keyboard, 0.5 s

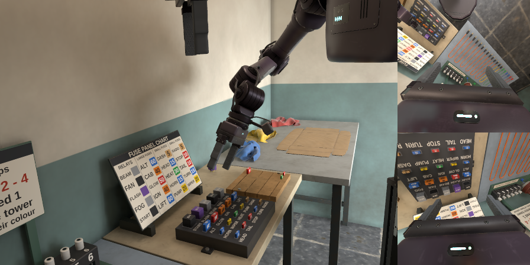R 44 298 827, -44 88 -16, -39 -35 -85, 110. L -5 -17 536, 0 100 0, 16 0 -99, 110. Base. Camera 498, -1 24 97, 100 5 0

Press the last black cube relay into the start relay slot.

esc
